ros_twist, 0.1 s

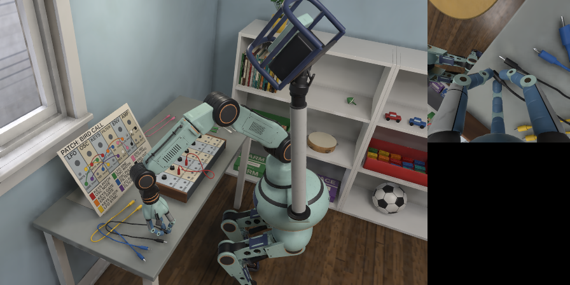R 382 359 774, -26 3 -96, 96 -8 -27, 12, tips 0 -19 148, 11 3 147, -11 3 147. Base. Camera 166 1193 1787, 6 -81 -58, -99 -12 7

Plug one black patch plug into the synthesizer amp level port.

twist: {linear: {x: 0.118, y: 0.008, z: 0.191}, angular: {x: 0.04, y: -0.10, z: 0.00}}
gripper: {position: 0.000}
thumb: {thumb_x: 0.000, thumb_y: 0.000, thumb_z: 0.000}
index: {index_x: 0.000, index_y: 0.000, index_z: 0.000}
middle: {middle_x: 0.000, middle_y: 0.000, middle_z: 0.000}
cmd_vel: {linear: {x: 0.000, y: 0.000}, angular: {z: 0.00}}
